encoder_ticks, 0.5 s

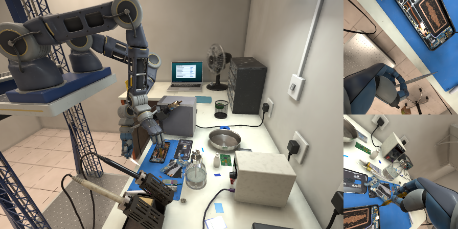R joints -20 73 1 116 59 -54 11, 624 -99 94, 14 -13 -98, 70 -69 19, 0, tips 20 36 102, 20 49 106, 4 40 103, -9 32 50. L joints 32 111 41 117 19 -32 45, 468 -118 24, 15 -94 -31, 10 -30 95, 0, tips 15 -32 90, 16 -43 92, 5 -37 55, -8 -35 49. Torso joints 722. Camera 813 -630 516, -21 87 -45, 98 20 -6
1816,2882,2062,3373,2719,1438,2170,0,20,36,102,20,49,106,4,40,103,-9,32,50,2417,3310,2512,3381,2266,1685,2559,0,15,-32,90,16,-43,92,5,-37,55,-8,-35,49,722

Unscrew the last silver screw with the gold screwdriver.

1881,2919,2172,3109,3323,1348,1967,0,16,41,100,19,41,103,5,41,103,-9,32,50,2417,3310,2512,3380,2266,1686,2559,0,16,-36,88,17,-38,89,5,-37,55,-8,-35,49,723
